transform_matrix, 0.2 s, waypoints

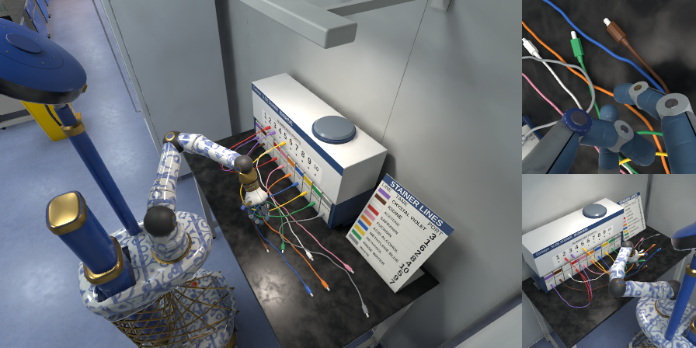R 430 -108 928, 8 -48 -87, -14 86 -49, 22, tips 0 29 102, 12 7 146, -12 7 147. Base. Camera 114 -739 1892, 31 64 -70, 88 -47 -3
matrix: -0.987 -0.141 0.081 0.430 -0.162 0.862 -0.481 -0.108 -0.002 -0.487 -0.873 0.928; gripper: 0.022; thumb: 0.000 0.029 0.102; index: 0.012 0.007 0.146; middle: -0.012 0.007 0.147
base: 0.000 0.000 0.000

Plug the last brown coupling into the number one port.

matrix: -0.999 0.050 -0.017 0.403 0.052 0.865 -0.499 -0.147 -0.010 -0.499 -0.866 0.886; thumb: 0.000 0.028 0.102; index: 0.012 0.007 0.147; middle: -0.013 0.007 0.146
